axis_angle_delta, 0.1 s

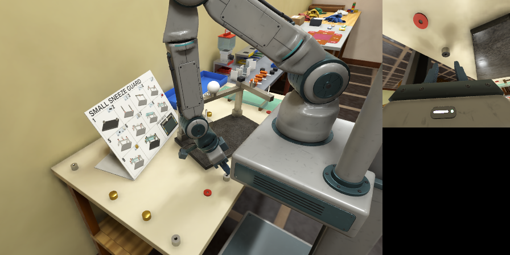R 241 103 67, -30 -39 -87, 79 -61 1, 39. Base. Camera -33 638 630, 51 -65 -56, -80 -61 -2

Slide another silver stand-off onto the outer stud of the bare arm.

position: -0.1 -0.2 -0.8
